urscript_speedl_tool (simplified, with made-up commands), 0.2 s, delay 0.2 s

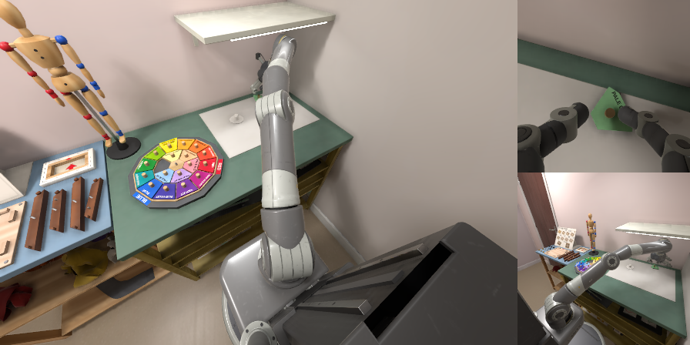R -1 479 961, -39 81 43, 71 -3 71, 34, tips 0 -30 176, 30 123 158, 0 27 178, -30 124 157. Base. Camera 555, 0 79 61, 100 0 0

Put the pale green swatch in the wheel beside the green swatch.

speedl(in_tool([-0.015, 0.000, 0.026, 0.03, -0.03, -0.05]), a=5)
rq_move(198)
set_thumb([0.000, 0.000, 0.000])
set_index([0.000, 0.000, 0.000])
set_middle([0.000, 0.000, 0.000])
set_ring([0.000, 0.000, 0.000])
set_base([0.000, 0.000, 0.00])
